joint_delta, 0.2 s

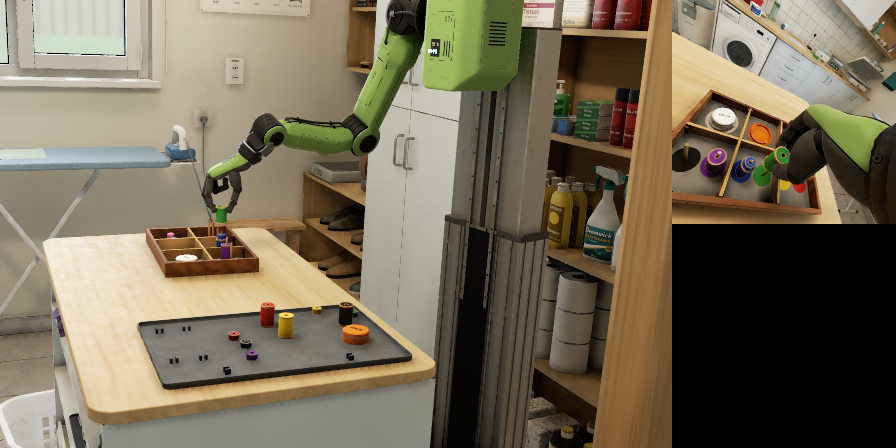R joints 2 23 99 -68 39, 495 -347 121, 4 -2 -100, 84 -54 4, 19, tips 15 28 124, 24 63 125, 6 61 125, -10 43 56. Torso joints 927. Base. Camera 1473 1380 574, -59 -77 -24, -80 60 5

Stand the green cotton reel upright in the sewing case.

R506509475497527485t501511497i499494498m500495498r500500500 B500500500
